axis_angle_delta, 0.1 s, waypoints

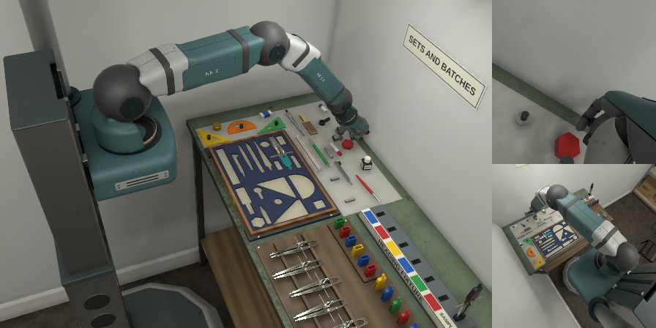R 744 129 847, -10 19 -98, 98 -12 -13, 25, tips 16 19 106, 16 75 108, 6 43 74. Base. Camera -33 -840 1893, 29 66 -70, 93 -38 3

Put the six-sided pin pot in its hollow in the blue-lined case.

position: 0.2 -0.1 -0.4; rotation: -0.09 -0.98 -0.19 0.4; gripper: 2.4; thumb: 0.0 0.0 0.0; index: 0.0 -0.1 0.0; middle: 0.0 0.0 0.0
base: 0.0 0.0 0.0
